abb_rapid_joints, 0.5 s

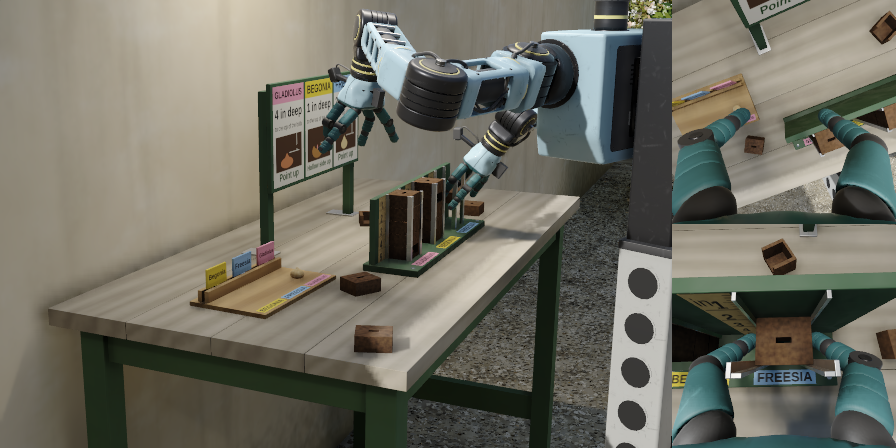R joints 69 29 -96 127 -148 82 -8, 398 10 84, 53 21 -82, 36 -93 -1, 51, tips 17 -34 132, 19 34 131, -19 77 124, -19 -77 124. L joints 108 103 -90 135 -88 93 -58, 355 371 238, 26 0 -97, 0 -100 0, 70, tips 18 43 131, 19 -43 131, -19 -92 115, -19 92 115. Torso joints 707. Base. Camera -868 1554 498, 71 -66 -24, -68 -73 0
T_ROB_R: MoveAbsJ [69.3,28.6,-95.8,127.4,-148.4,82.3,-8.5], vmax, fine, tool0;
T_ROB_R: g_MoveTo 51.0;
T_ROB_R: Set_thumb [17.4,-33.5,131.5];
T_ROB_R: Set_index [18.6,33.7,131.2];
T_ROB_R: Set_middle [-18.6,76.7,124.3];
T_ROB_R: Set_ring [-18.6,-77.0,123.7];
T_ROB_L: MoveAbsJ [108.4,103.0,-89.8,135.5,-87.9,92.8,-57.5], vmax, fine, tool0;
T_ROB_L: g_MoveTo 70.0;
T_ROB_L: Set_thumb [18.4,43.3,131.3];
T_ROB_L: Set_index [18.6,-42.9,131.1];
T_ROB_L: Set_middle [-18.6,-91.8,115.4];
T_ROB_L: Set_ring [-18.6,91.9,115.1];
Set_torso [707.3];
Set_base [0.0,0.0,0.0];

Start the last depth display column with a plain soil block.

T_ROB_R: MoveAbsJ [64.9,28.3,-100.3,122.6,-155.2,77.0,-7.4], vmax, fine, tool0;
T_ROB_R: g_MoveTo 36.2;
T_ROB_R: Set_thumb [17.6,-26.0,130.5];
T_ROB_R: Set_index [18.6,20.5,129.1];
T_ROB_R: Set_ring [-18.6,-76.2,123.7];
T_ROB_L: g_MoveTo 69.9;
T_ROB_L: Set_thumb [18.5,43.4,131.4];
T_ROB_L: Set_index [18.6,-42.8,131.7];
T_ROB_L: Set_middle [-18.6,-91.3,115.9];
T_ROB_L: Set_ring [-18.6,92.1,114.9];
